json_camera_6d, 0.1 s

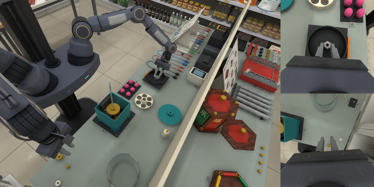R -274 214 584, 13 64 76, -23 76 -60, 20. L 126 -130 1139, -39 85 35, -81 -50 31, 24. Base. Camera 865, 7 -60 -80
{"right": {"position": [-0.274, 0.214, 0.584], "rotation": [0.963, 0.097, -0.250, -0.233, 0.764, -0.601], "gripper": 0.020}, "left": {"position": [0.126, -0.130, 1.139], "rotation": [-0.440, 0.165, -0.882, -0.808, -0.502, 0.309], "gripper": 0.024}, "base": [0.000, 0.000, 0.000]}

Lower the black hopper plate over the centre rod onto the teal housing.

{"right": {"position": [-0.275, 0.214, 0.583], "rotation": [0.963, 0.096, -0.250, -0.233, 0.764, -0.601], "gripper": 0.020}, "left": {"position": [0.122, -0.146, 1.106], "rotation": [-0.441, 0.163, -0.882, -0.807, -0.503, 0.311], "gripper": 0.000}, "base": [0.000, 0.000, 0.000]}
